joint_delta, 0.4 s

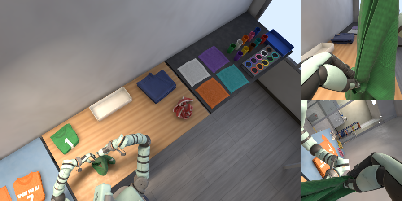R joints 131 73 -34 91 154 -101 22, 444 -130 1251, 32 31 -89, 15 92 37, 0, tips 12 35 105, 18 41 105, 3 39 106. L joints 103 34 -31 89 138 -97 63, 474 -72 1043, -59 -33 -73, -48 88 -1, 0, tips 11 -35 105, 18 -42 105, 4 -42 105. Torso joints 82. Base. Camera 109 -170 2662, 26 -30 -92, -66 -75 5

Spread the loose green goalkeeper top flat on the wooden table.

R515527479530449517570500t506537476i497476486m502487492 L533556497545473498551500t507463477i496525485m500512492 B500500500
